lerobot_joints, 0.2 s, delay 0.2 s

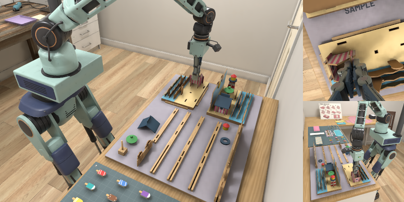R joints -22 51 31 84 -30 53 -118, 458 385 88, 0 1 -100, 0 -100 -1, 2. Torso joints 374. Base. Camera 718 -564 662, -37 71 -60, 88 47 1
{"j1.pos": -21.9, "j2.pos": 51.1, "j3.pos": 31.2, "j4.pos": 83.8, "j5.pos": -30.0, "j6.pos": 53.2, "j7.pos": -118.3, "grip.pos": 1, "t1.pos": 374.5, "forward.pos": 0.0, "left.pos": 0.0, "turn_left.pos": 0.0}

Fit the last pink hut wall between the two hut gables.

{"j1.pos": -22.1, "j2.pos": 52.0, "j3.pos": 30.8, "j4.pos": 83.9, "j5.pos": -30.5, "j6.pos": 52.2, "j7.pos": -118.0, "grip.pos": 0, "t1.pos": 374.5, "forward.pos": 0.0, "left.pos": 0.0, "turn_left.pos": 0.0}
